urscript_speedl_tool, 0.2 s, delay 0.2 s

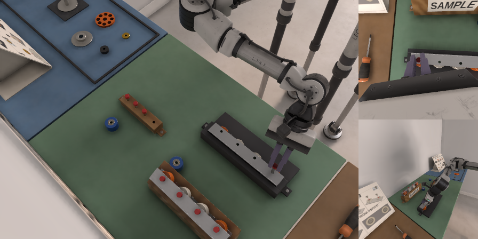R 218 887 379, -29 82 -49, -87 -2 49, 12. Base. Camera 986, -4 86 51, 100 4 0

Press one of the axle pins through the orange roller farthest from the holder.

speedl(in_tool([-0.037, -0.001, 0.048, 0.00, 0.00, 0.00]), a=5)
rq_move(255)
set_base([0.000, 0.000, 0.00])
